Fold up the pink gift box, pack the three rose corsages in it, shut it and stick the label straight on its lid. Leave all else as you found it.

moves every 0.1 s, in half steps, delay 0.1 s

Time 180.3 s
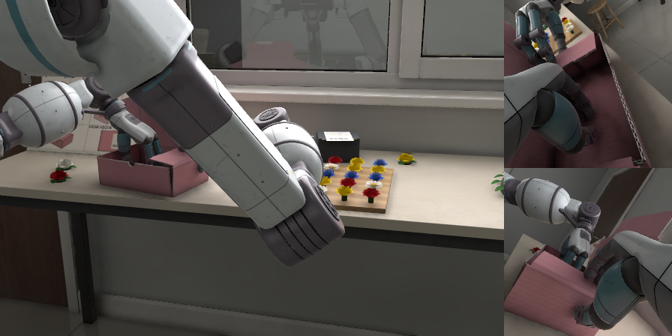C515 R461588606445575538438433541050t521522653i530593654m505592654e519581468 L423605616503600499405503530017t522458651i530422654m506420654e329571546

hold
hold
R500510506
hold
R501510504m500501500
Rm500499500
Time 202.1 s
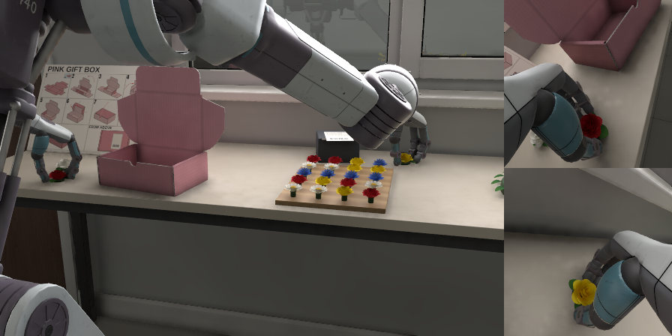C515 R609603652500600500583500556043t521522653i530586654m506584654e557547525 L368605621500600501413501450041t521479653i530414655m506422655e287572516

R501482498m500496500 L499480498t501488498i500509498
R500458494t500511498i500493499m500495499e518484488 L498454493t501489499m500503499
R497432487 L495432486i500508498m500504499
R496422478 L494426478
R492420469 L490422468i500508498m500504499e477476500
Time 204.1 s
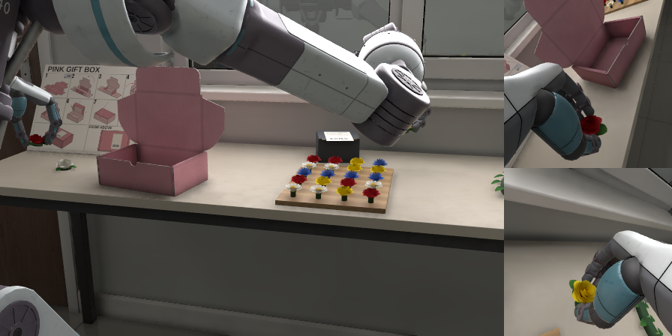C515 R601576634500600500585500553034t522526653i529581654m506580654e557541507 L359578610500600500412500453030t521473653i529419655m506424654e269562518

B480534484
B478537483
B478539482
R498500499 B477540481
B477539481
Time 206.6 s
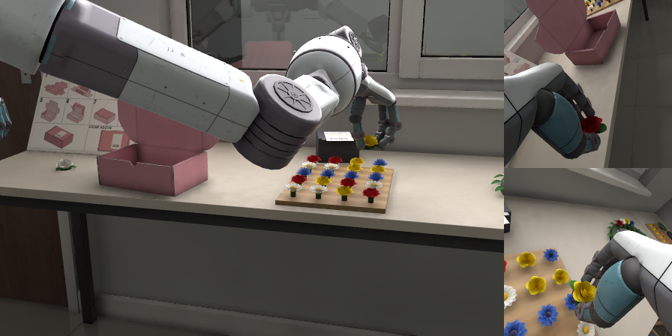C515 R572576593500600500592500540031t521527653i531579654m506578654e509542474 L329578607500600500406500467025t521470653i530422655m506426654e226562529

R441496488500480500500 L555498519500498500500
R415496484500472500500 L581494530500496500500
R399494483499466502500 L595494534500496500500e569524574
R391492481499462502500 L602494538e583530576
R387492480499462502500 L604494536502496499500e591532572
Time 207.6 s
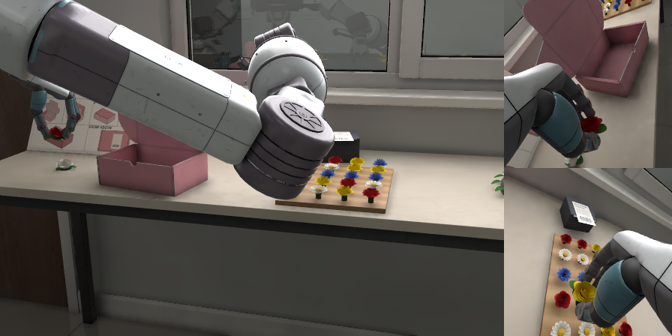C515 R525573584501600500558499581031t521527653i531579654m506578654e512546451 L372576622500600499407500462024t521470653i530423655m505427654e260571560

R388492478499462502500 L606498520502496501500e599512539
R387492480499462502500 L608500508502496499500
R393492482499462502500 L609502496502496499500
R407492483499468504500 L607506481501496498500
R427494487499474504500 L605508472501496498500
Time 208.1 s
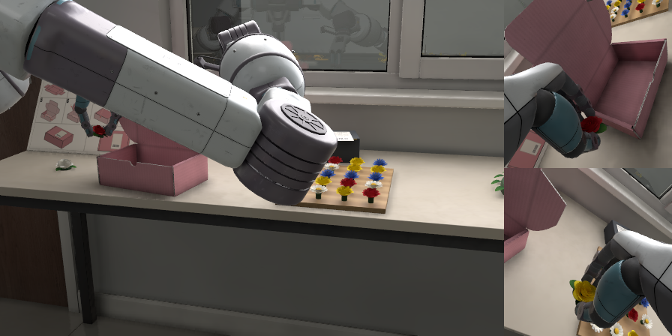C515 R496571579501600500527500596030t522528653i530579654m506578654e512546445 L403576624500600500409500459024t521470653i530423655m505427654e290574570

R458498493e503496495 L599514471
R484500498 L590524472502498499500
L560544485
L528562495500498500500
L507572504
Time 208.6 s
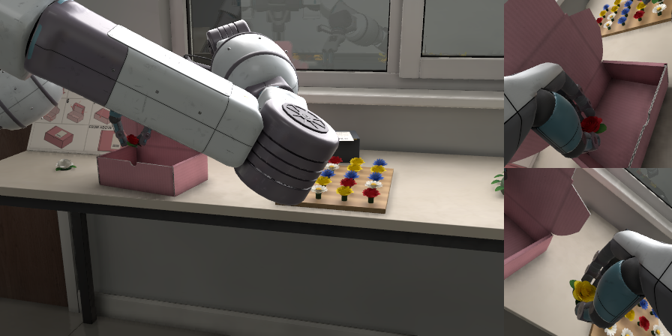C515 R491571578500600500521500598030t522528653i530579654m506578654e512546445 L421585619500600500410500457024t521470653i530423655m505427654e304578568

R498498499 L501572504
L501568504
L501558504
L501548502
L500538500
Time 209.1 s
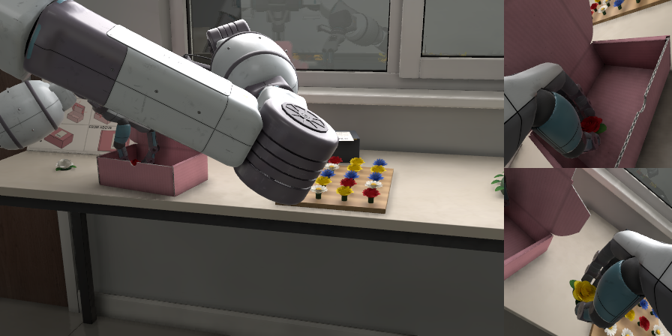C515 R490571578500600500521500598030t522528653i530579654m506578654e512546444 L422601620500600500410499456024t521470653i530423655m505427654e302583563

L500522500
hold
hold
hold
Lt499496499i500503499m500503499
Lt500499500i500500501m500501500
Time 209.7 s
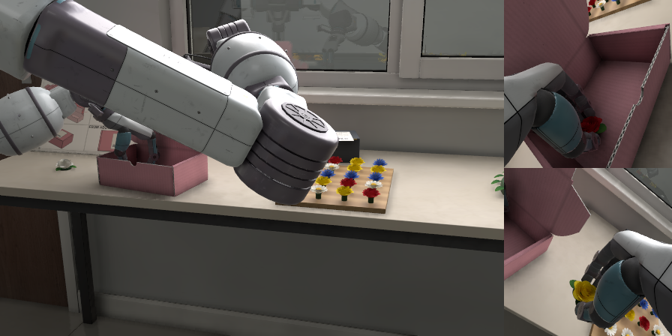C515 R490571578500600500521500598030t522528653i530579654m506578654e512546444 L422604620500600500410500456024t521470653i530423655m505427654e302583562

Lt500501500i500499500m500499500
Rt499508499m500495498 Li500499500
Lt500501500i500499500m500499500
Li500498500m500499500
L500502500t500504500i500494500m500494500
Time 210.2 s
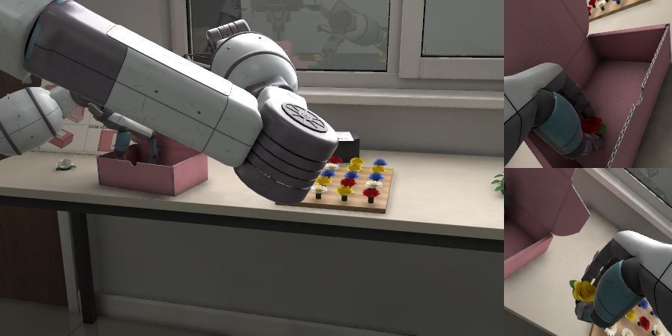C515 R490571578500600500521500598030t521528653i530579654m505578654e512546445 L422604620500600500410500456029t521473654i530421655m505425655e302583562

Lt500506499i500488499m501488499
Lt501510499i500484498m501482499
Lt500509500i500487500m500484500
Lt500509500i500490500m500487500
Lt500509501i500492501m500490501
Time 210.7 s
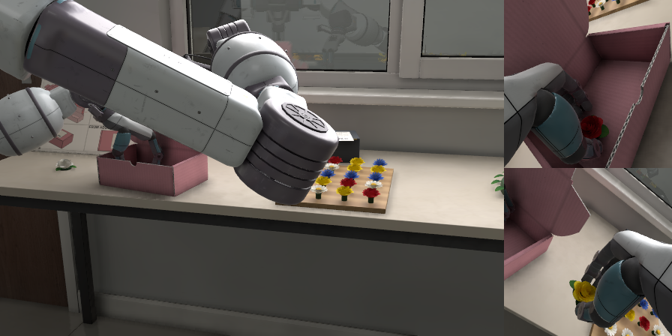C515 R490571578500600500521500598030t521528653i530579654m505578654e512546444 L422604620500600500410500456055t521482653i530405654m506408654e302583562

Lt500510500i500491500m500489500
Lt500511500i500490500m500489500
Lt500511500i500489500m500489500
Lt500511500i500489500m500488500
Lt500508500i500492500
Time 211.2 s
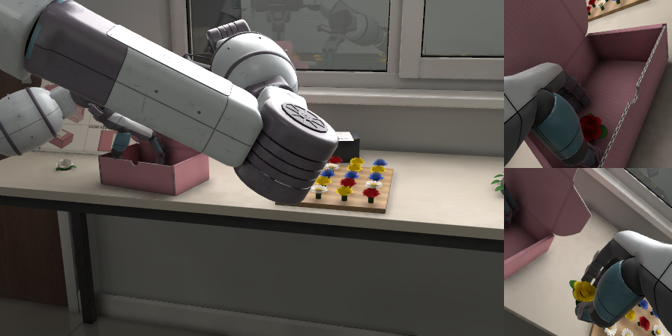C515 R490571578500600500521500598030t521528653i530579654m505578654e512546444 L422604620500600500410500456089t521499653i530389655m506389655e302583562

Lt500504500i500495500
Lt501500500
Lt500498500
Lt500497500
hold
L500486500
L499462498
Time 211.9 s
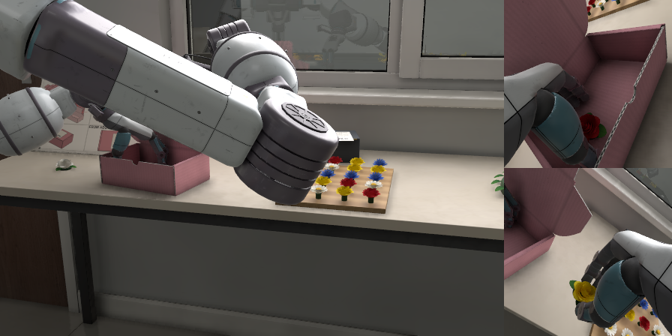C515 R490571578500600500521500598030t521528653i530579654m505578654e512546444 L422604620500600500410500456099t521502653i530382655m506383654e302583562

L499434498
L497420495
R488502507500496500500 L492412498
R463504523500490500500 L484414500
R436506539500484500500 L460430510500498500500
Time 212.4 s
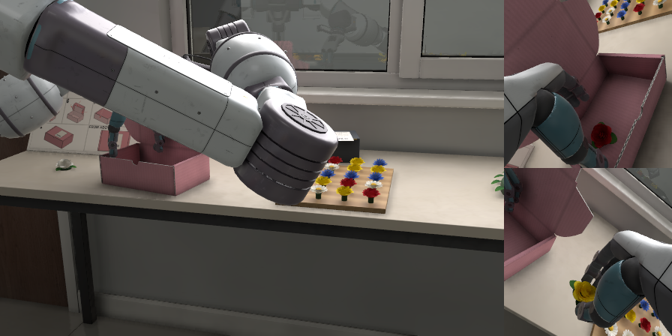C515 R488571580500600500518500598030t521528653i530579654m505578654e511547447 L420583619500600500410500456099t521502653i530382655m506382654e303578569

R416508552500480500500 L428458520
R406510558500476500500 L405478529498496499500
R401510561500476500500 L398486533498496499500
R403508559502476501500 L398490533500494500500
R404510557502476501500 L399494535e425490486
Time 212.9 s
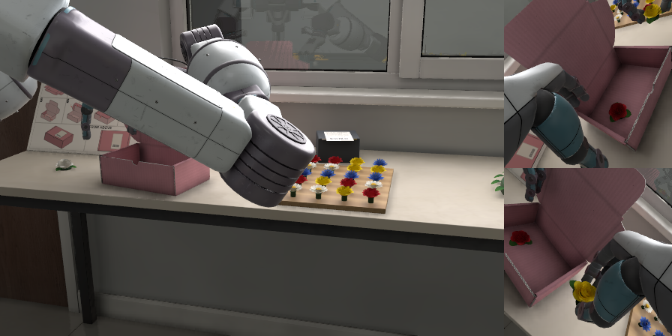C515 R467573593500600499500501600030t521528653i530579654m505578654e506553462 L400576625501600500411501454099t521502653i530382655m506382654e290575569

R406512558500476500500 L401500536499494502500
R406516558500476500500e463512577 L402502542499494502500
R423528548502480501500 L403506545500494500500
R455550529502488501500 L405508547498494499500
R484570514 L416508542
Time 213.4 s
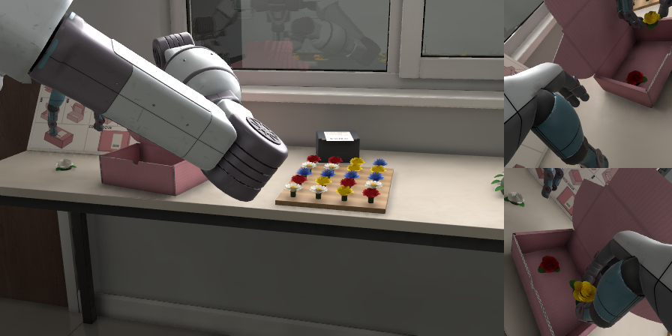C515 R445578607500600500480500598030t521528653i530579654m505578654e497557481 L375577636501600500414501449099t521502653i530382655m506382654e271572565

R500576506 L433504534499496502500
R503574503 L455504523
R503570503
R501558502 L495502503500498500500
R502548501
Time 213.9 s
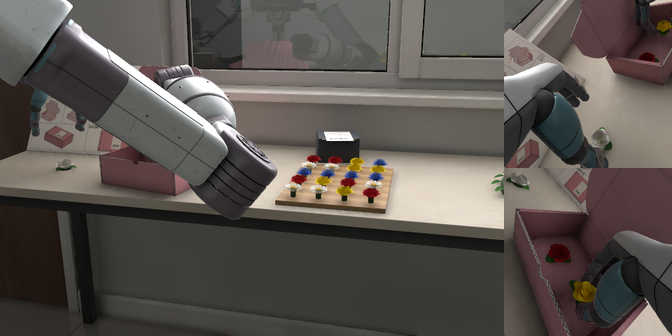C515 R444597608500600500480500598030t521528653i530579654m505578654e492564479 L362578642500600500415500447099t521502653i530382655m506382654e262568563

R500530500
R498514499
R500502500
hold
hold
hold
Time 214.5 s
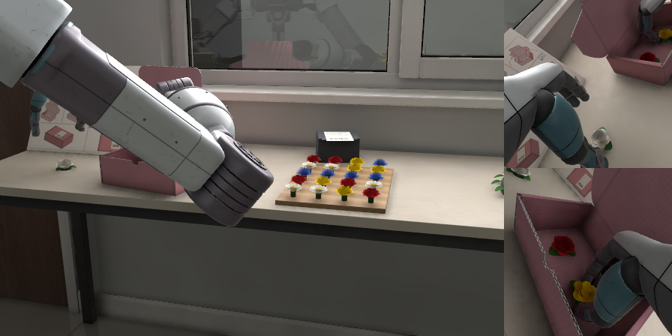C515 R444602608500600500480500598030t521528653i530579654m505578654e490566478 L362578642500600500415500447099t521502653i530382655m506382654e262568563

Rt500506499i500498500m500497499 L496528507t500499500i500501500m500502500
Rt500502500i500499500m500499500 L491556516t500496500i500504500m500505500
Rt500499500i500501500m500501500 L492576523
L498576524t500496500i500504500m500505500
Rt500499500i500501500m500501500 L502574523t500496500i500504500m500505500
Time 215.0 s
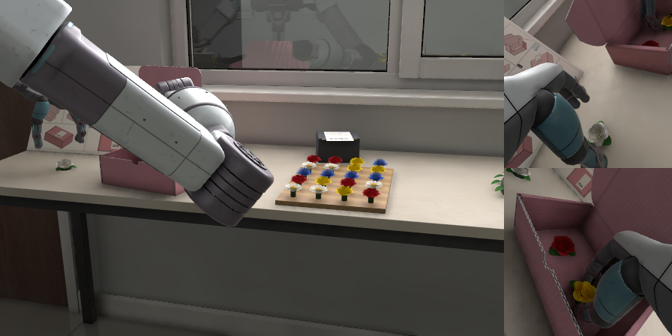C515 R444602608500600500480500598033t521526653i530580654m505579654e490566478 L361591646500600499415500447090t522498653i530386655m506387654e262571560

R500496500t500499500i500501500m500501500 L504570522t500496500i500504500m500505500e518522488
R500470500t500497500i500503500m500503500 L504560516t500496500i500504500m500505500
R499442498t500494500i500509500m500509500 L502552507t500496500i500504500m500505500
R499416498t500492500i500512500m500514500e520466518 L499528502t500496500i500505500m500505500
R500408494t500491500i500514500m500515500 Lt500496500i500505500m500505500
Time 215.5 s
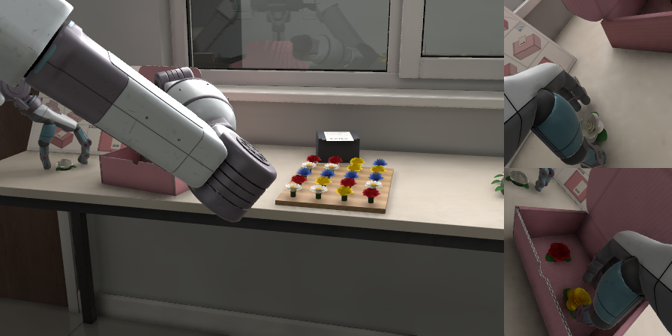C515 R444592608500600500480500598047t521520653i530589654m505588654e493563479 L362605649500600499415500447077t522492653i530393655m506395654e265575557

R510402492500504506500i500510500m500511500 Lt500496500i500505500m500505500
R520408489500508515500t500497500 L500500500t500496500i500505500m500505500
R535422485503512526500t501500500 Lt500496500i500505500m500505500
R547436479504516532500t500502500 Lt500496500i500505500m500505500
R554448477505520535500t500502500 Lt500496500i500505500m500505500
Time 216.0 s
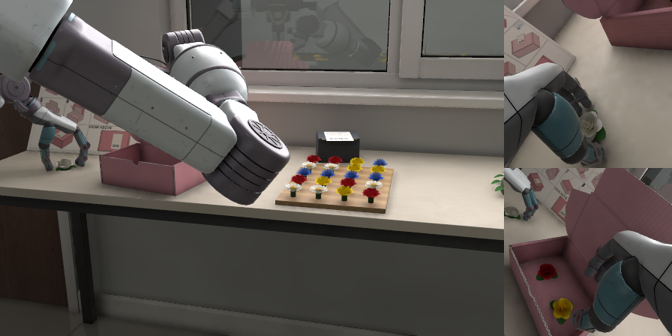C515 R450570605485599503488495599063t521515653i530599654m505599654e498558476 L362605649500600500415500447064t522487653i530400655m506403654e265575557

R553448479505520535500 Lt500496500i500505500m500505500
R553450479505520536500 Lt500496500i500505500m500505500
R550452482505520536500 Lt500496500i500505500m500505500
R547452488505520535500 Lt500495500i500505500m500505500
R543452495505518535500 Lt500495500i500505500m500505500
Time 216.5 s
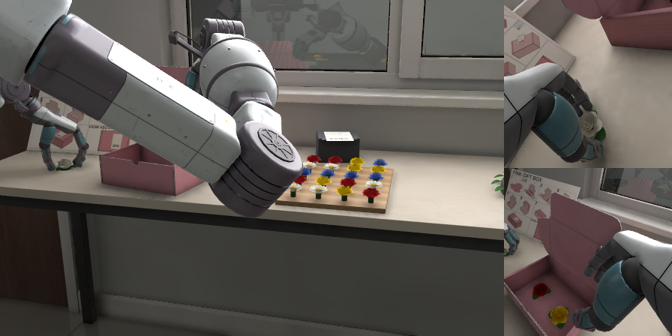C515 R460558600459590512506490599061t521517653i530599654m505599654e501558466 L362605649500600500415500447052t522481653i530407655m506410654e265575557

R541452501505518535500 Lt500495500i500505500m500505500
R537452508505520535500 Lt499500500i500506500m500505500
R531452515505520535500 Lt500497500i500502500m500500499
R528452520505520535500 Lt500493499i500503499m500500499
R527452522505520535500 Lt501488498i500504498m500501499
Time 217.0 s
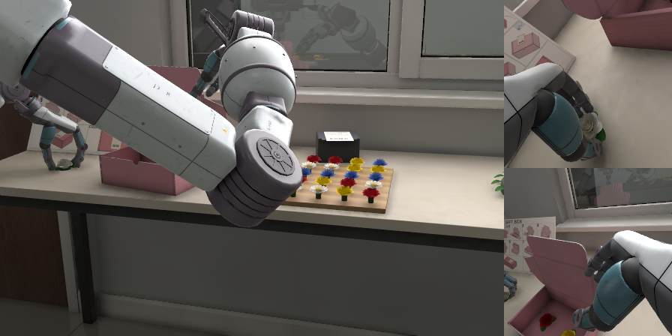C515 R469543603435571526528490595061t521517653i530599654m505599654e500561461 L362605649500600500415500447046t521479654i530412655m506413654e265575557

R527452524505520535500
R527454524505518535500 Lt501490499i500506499m500505499
R524456527506518533500
R514472541504514524500
R501490552502510515500
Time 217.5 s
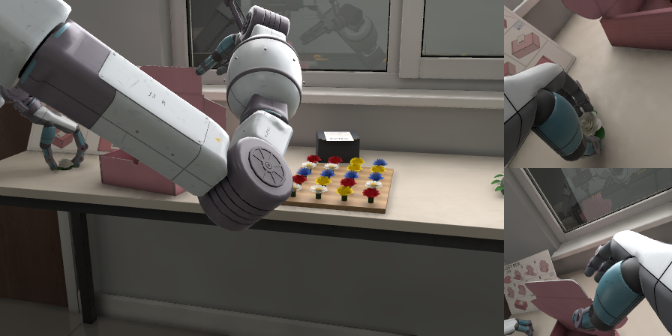C515 R475531609423551539544496590061t521517653i530599654m505599654e497564464 L362605649500600500415500447041t521476653i530413654m506414654e265575557

R496500538
R498502516 Lt501491499i500506499m500505499
hold
R501500498
hold
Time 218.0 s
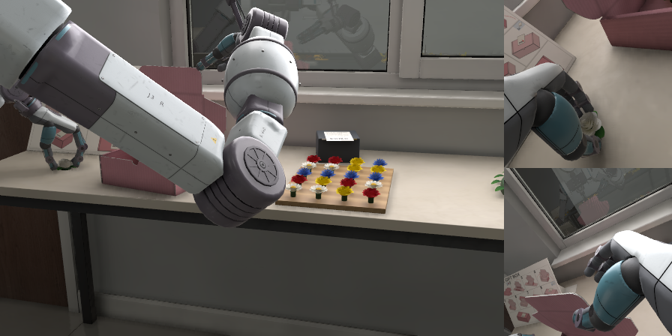C515 R474531616422547542546498589061t521517653i530599654m505599654e495565470 L362605649500600500415500447039t522475653i530415654m506416654e265575557

Lt501490498m500504499
Rt500504500i500497500m501497500 L499488496
Rt500507500i500493500m501493500 L495462486
Rt500510500i500490500m500490500 L493436480
Rt500501500i500499500m499500500 L493422473
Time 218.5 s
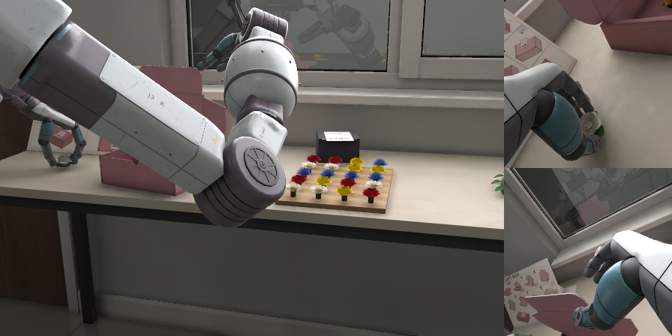C515 R474531616422547542546498589049t521523653i530592654m506592654e495565470 L361598647500600500415500447037t522473653i530415654m506416654e262574558

Rt500504500i500498500m500499500 L496418468
Rt500501500i500499500m500498500 L501416467
Rt500504500i500496500m500495500 L521424466500502500500
Rt500504500i500496500m500495500 L555442465500504500500t500492499i500506499m500504499
Ri500499500m500499500 L583464466498506499500e562510531
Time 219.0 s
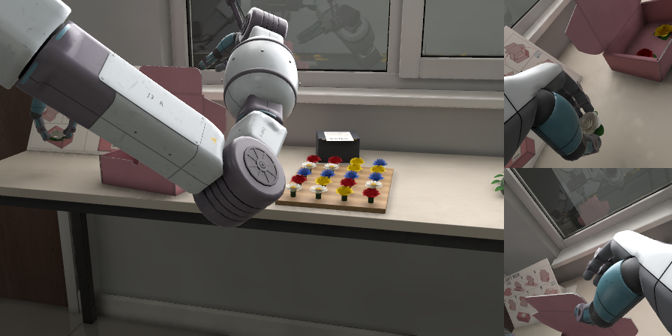C515 R474531616422547542546498589042t521526653i530589654m506589654e495565470 L363580640500600501415501447036t522473653i530415654m506417654e260570561

Rt500501500m500499500 L599480469498508501500e577516531
Rt500501500i500500501 L605490470500508500500
Rt500504499i500497500m500498500 L605494470500506500500
Rt500501500i500498500m500499500 L602498465500506500500
L602498465500506500500
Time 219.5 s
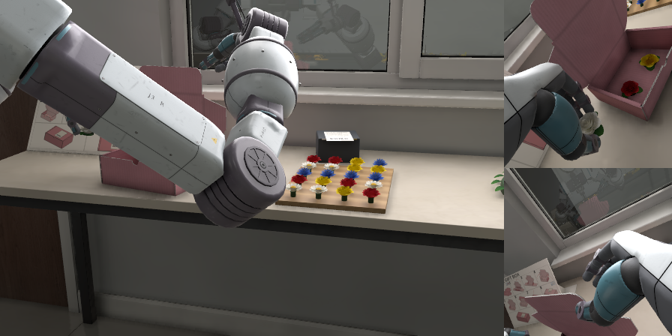C515 R474531616422547542546498589036t522530653i530586655m506586654e495565470 L391576630500600500412500453035t521472653i530416654m506418654e282573569

L603502463
L603504461501504498500
L602504459501504498500t501492499i499506499m500504499
L602504461501504498500
L599508462501504498500
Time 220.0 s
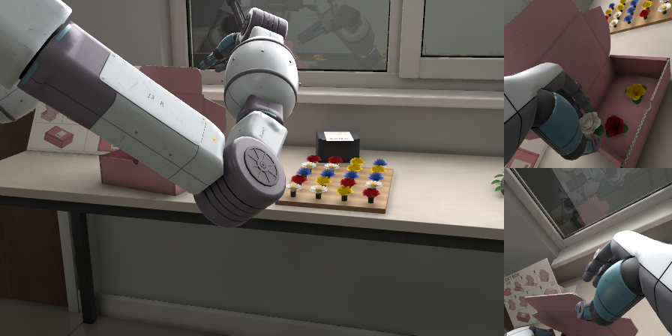C515 R474531616422547542546498589037t521529653i530587655m506587654e495565470 L415577622500600500410500456034t521472653i530416654m505418654e299575571

L595516463500504500500
L576530473500504500500
L542552489t502491499i500506499
L515570500
L503574505
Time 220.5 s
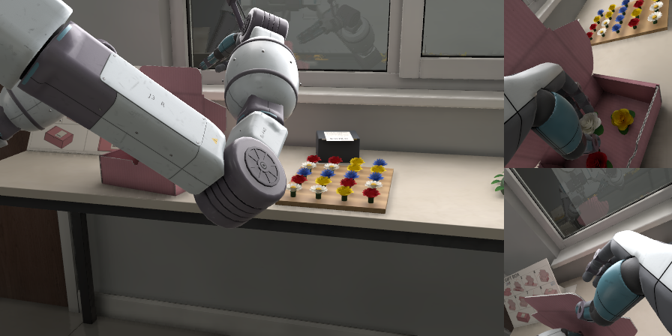C515 R475531616422547542546498589037t521529653i530587655m506587654e495565470 L434585615499600500409499458033t521472653i530417654m505419654e315577570

L501570504
L501564504
L501554504
L501544502
L500530500t501491499i500507499m501504500
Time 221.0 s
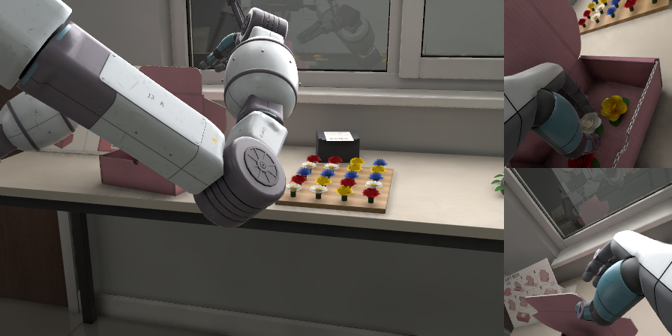C515 R474531616422547542546498589037t521529653i530587655m506587654e495565470 L434601616500600500409500458032t522471653i530417654m505419654e312582564

L498514499
hold
L500500500
hold
R490506506499500502500t500503500i500497500m500497500 Lt500495499i500503499m500502499
R473516518t500505500i500495500m500495500 Lt500501500i500499500m500499500
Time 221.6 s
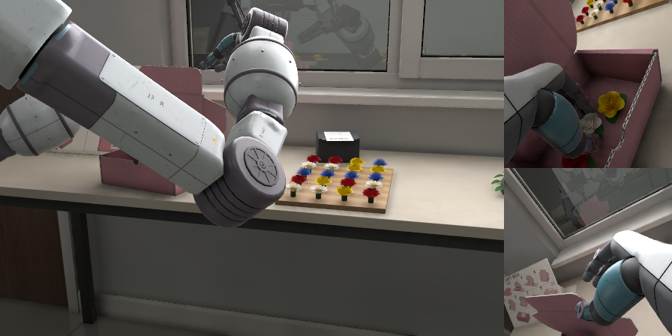C515 R474531616422547542546498589037t521529653i530586655m506586654e495565470 L434604616500600500409500458031t522471653i530418655m506420655e311583563

R457526528498500501500t500505500i500495500m500495500
R451530535t500505500i500495500m500495500 Lt500501500i500499500m500499500
R454530533498500501500t500504500i500495500m500495500 Lt500501500i500499500m500499500
R455530529498500501500t500504500i500495500m500495500e482510522 Lt500501500i500499500m500498500
R465522522t500504500i500495500m500495500 Lt500505500i500495500m500494500
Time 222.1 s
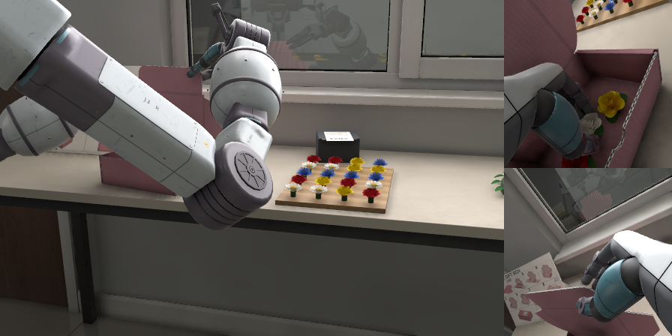C515 R464538623422547541546500589022t522537653i530579655m506578655e490568475 L434604616500600500409500458035t521473653i530416655m506418655e311583563

R482510512t500504500i500495500m500495500 Lt500507500i500491500m500489500
R495502503500500500500t500505500i500495500m500495500 L500502500t500509500i500488500m500487500
Rt500505500i500495500m500495500 L500506500t500509500i500489500m500488500
Rt499505500i500494500m500495500 L500510500t500505500
Rt499505500i500494500m500495500 L500510500t500501500
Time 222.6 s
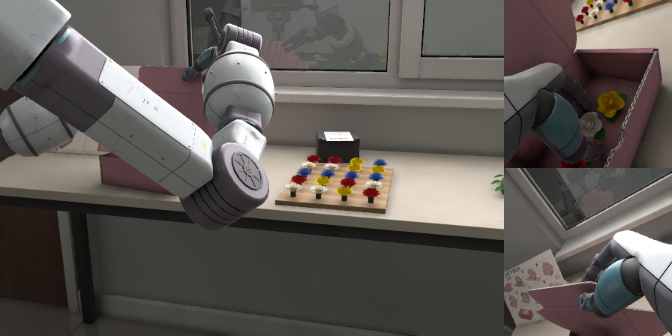C515 R460540625422547540546501589007t522543653i530571655m506571655e488569477 L434605616500600500409500458060t521484654i530402655m506403655e311583563

Rt500505500i500494500m500495500 L500510500
Rt500505500m500496500
Rt501506498i500496498m500498499 Lm499499500
Rt502517494i500489495m501495497
Rt503527489i499483492m501492495
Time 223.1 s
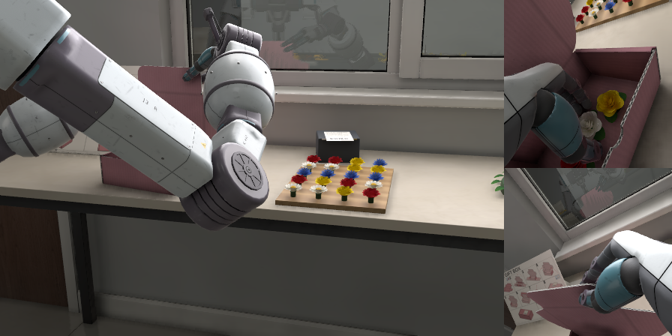C515 R460540625422547541546500589000t521547654i530566655m506567655e488569477 L434605616500600500409500458062t521484653i530401655m506401655e312583563

Rt503528488i499481492m501491495 Li500499499m500499499
R506502510505500497500t503528488i499480492m500490495
R514504524514500493500 Lt501500500
R514504524524500488500t503528488 Lm500499500
R506504510531500484500i493482491m501492496 Li500501501m500500501
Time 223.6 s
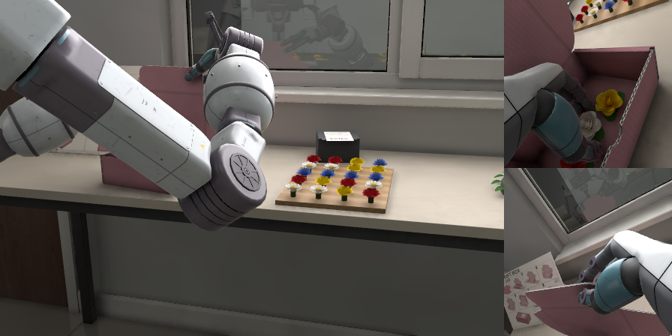C515 R462540628423547543546494589000t524547654i536564655m505564654e488570478 L434605616499600500409499458062t521483653i530400654m506400654e312583563

R496504493534500482500 L498510499m500501501
R493508486536500483500 Lt501501500
R496512484536500483500
R495516486536500483500t500527488i502478490m501495497
R495520486536500483500 Lt501502500
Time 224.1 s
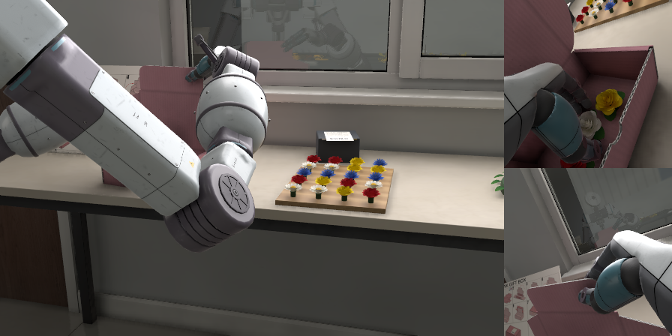C515 R461540627430543557542460582000t524550653i526568655m506563653e483576471 L434605616500600500409500458061t521482653i530400655m506400655e312583563

R495522486534500480500t498526489i503476490 Li500502500
R495526486533500478500t497525489i504475489
R495528486531500477500 Lt501503500
R495530488529498477500t493523489i500475489m500496498
R492532490530498475500t490523490i498475490
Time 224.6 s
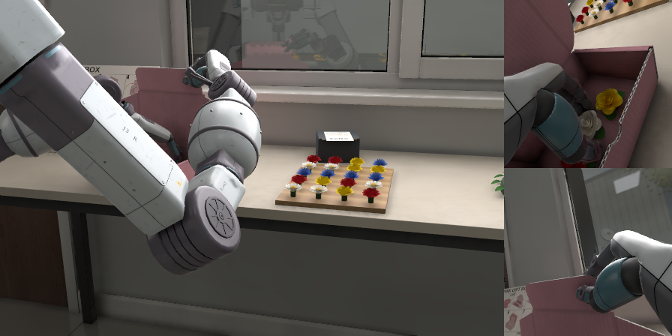C515 R460542623438537569532431565000t530552652i531570656m506562652e477583464 L434605616500600500409500458061t521483653i530400655m506401655e311583563

R494538492530498475500t496524489m500494497 Lm501501499
R496542493530496475500 Li500502499
R497544495530496475500
R499546498530496475500 Lt500502501m500499501
R498550499527494476500 Li500499501
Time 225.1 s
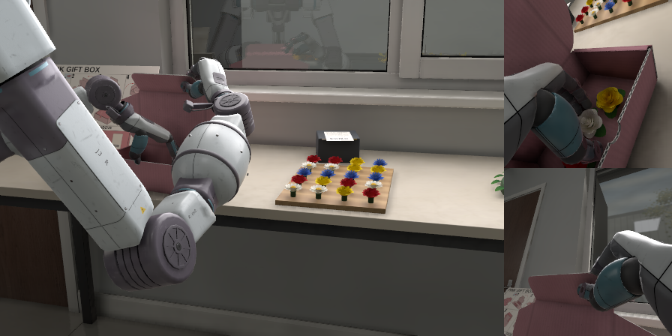C515 R458547620444529578510409540000t530557650i524572656m505568655e455595469 L434605616500600500409500458060t522483653i530403654m506402654e312583563

R498550501527494476500e466510520
R499548502527494476500e490500516
R501546504525492476500e508492515 Li500499500m499499500
R502546507525490478500e515488521
R502548509525490478500e511486530 Li500498500
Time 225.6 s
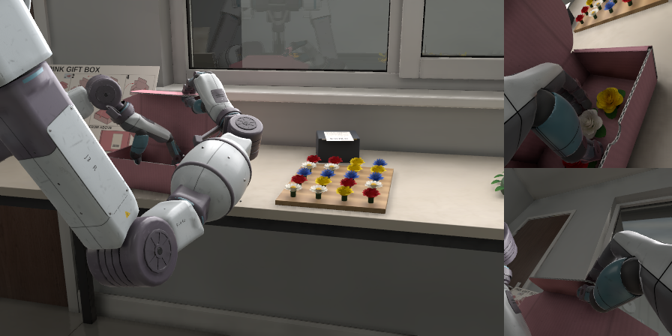C515 R458552620446520582490402517000t529553652i524571656m505571656e450596473 L434605616500600500409500458061t522483654i530402655m506401655e312583563

R502542509517492482500
R500532508505494491500
hold
R499524504494496500500 Lt500502500
hold
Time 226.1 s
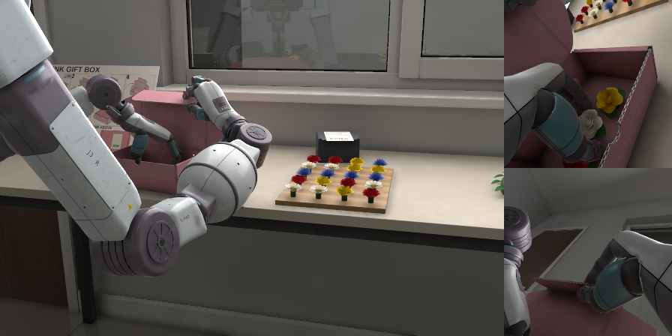C515 R458555620446513583479402502000t527553652i524572656m505573656e450594479 L434605616500600500409500458062t521483654i530401655m505400655e312583563

R499524504492496500500 Li500499500
Lt500503499i500499499
R496514501484498506500t499512495i504486496m501491497
R493500494475500516500t501500500i500499500m500499500
R491488487467502524500t500499500i499500500m500501500 Lm501500500
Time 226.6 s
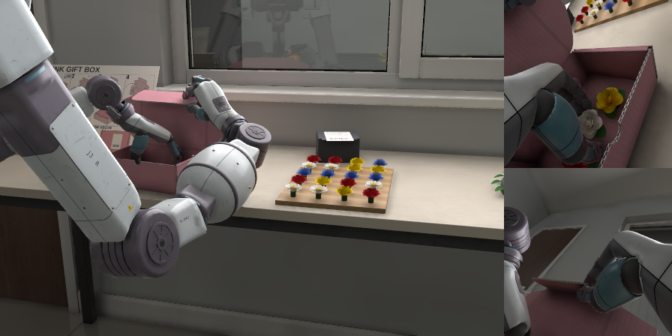C515 R458555620446515583482402505001t527552652i525572657m505574656e450594478 L434605616500600500409500458063t521484653i530400654m505401654e312583563

R490482489464504528500i499501500 Li500501500
R498476485466504526500t500500499i499501499e540498442 Lt499500501i500501501
R511474476468504527500t500499500m500501500e556490438 Lt499500501
R524470465468504527500t500495500i499504499m500504499e571480430
R533466455470504527500t497490501i501508498m501506499e585468421
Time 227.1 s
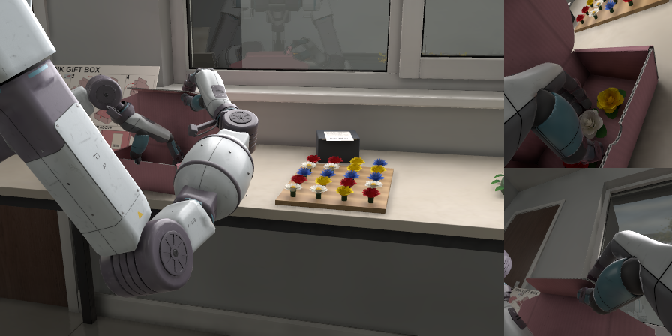C515 R458549615444526579505406534005t527550652i524575656m505576656e458595465 L434605616500600500409500458063t522484653i530401655m506401654e312583563

R537464456470504525500t496487501i503511498m501508499e599450423 Lt499500500
R538464465470502525500t496486501i504509499m501508499e610432430 Lm499500500
R537462477469502525500t497486500i504507500m500509499e621412443
R535464485469502525500t498487500i503507501m500510500e627392451 Lt499499500
R534468488469502523500t499488500i502508500m500510500 L499496498
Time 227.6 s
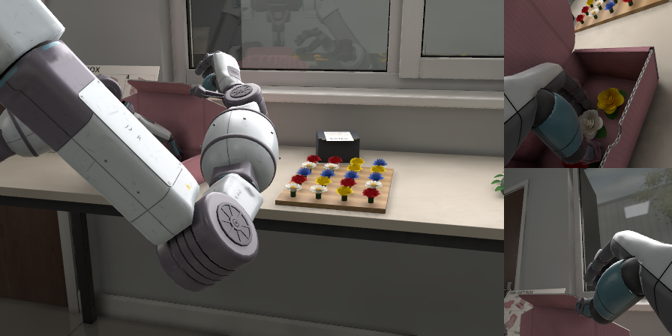C515 R467540606440534572525422558036t523531653i528587654m506588654e484580446 L434605616500600500409500458063t521484653i530401655m506401654e312583563

R535474493467502522500t499492500m500506500 L495470495
R536486497466500520500m500502500 L494438492t500499500
R537496500464502517500 L492416492t501500500
R538512506462502517500e564380501 L481414495497498497500
R541522511463502515500e543410509 L460422502491494494500
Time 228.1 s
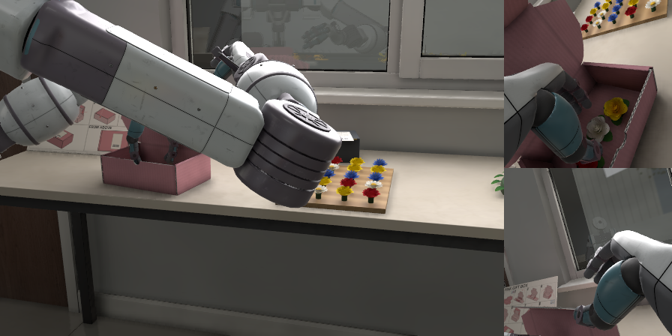C515 R476537605434542562538448577053t521522653i529594654m505595655e513545439 L433592615500600500409500458062t521483653i530401655m505401654e312581566

R537534516461502512500e528436520 L437440512487488488500
R539534517462502511500e522444525 L413462524479484484500
R539534517460502510500e514458533 L399478531476480481500
R539536519460502510500 L396486532475480479500
R537536518463502509500 L404484532475480479500
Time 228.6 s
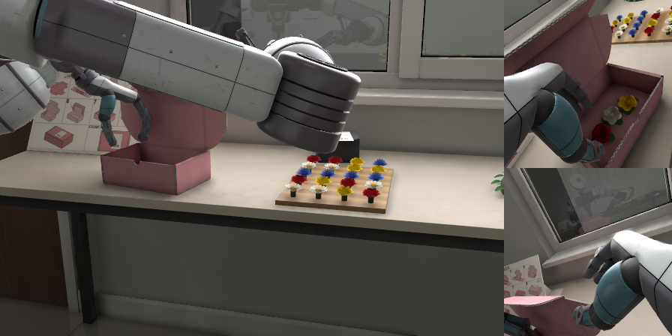C515 R486545608429552547544482588053t521522653i529594654m505595655e520529444 L414579619514598486416505446062t521484653i530401655m505401654e300581565

R537538518463502509500 L415482537474478481500e452512471
R529528514471502507500 L430474545474478481500
R517512507484502504500 L444470553475480479500
R502506501 L457466561475480479500
L468464564477480479500
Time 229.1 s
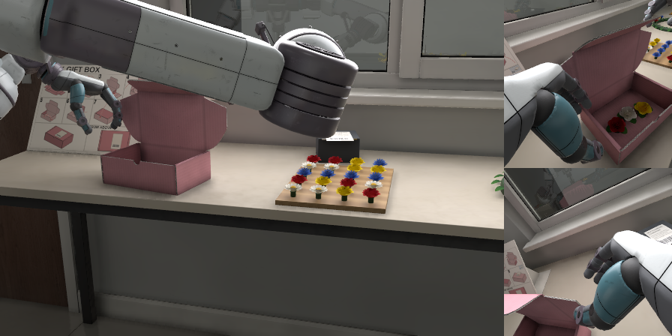C515 R493552610426557535546506589053t521522653i529594654m505595655e520525453 L395571631539587469430506429062t521484653i530401655m505401654e288583559

L474462566476480481500
L478462567476478481500
L478462567477478479500
L476462566477478479500
R500500500 L480460567477480479500
